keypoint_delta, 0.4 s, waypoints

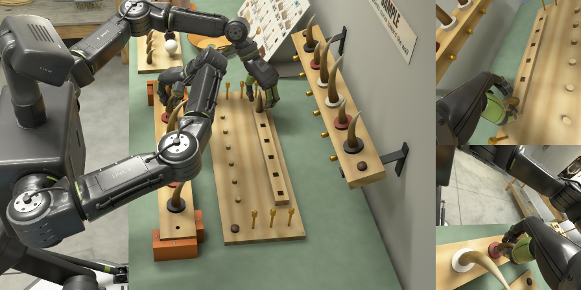R -113 979 1204, -10 99 9, -81 -13 57, 8, tips 15 35 124, 23 57 125, 6 60 125, -10 43 56, -22 42 51. L 143 1036 1284, -1 100 1, -78 -1 62, 39, tips 15 -20 124, 24 -74 126, 6 -74 125, -10 -40 66, -22 -39 59. Base. Camera 1089, 1 69 73, 100 -2 0

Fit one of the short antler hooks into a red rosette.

R500508500493500505506502497t500512496i499497499m500490495r500500500l500500500 L500500500496500503503500497t500500500m500500500r500500499l500500500 B500500500
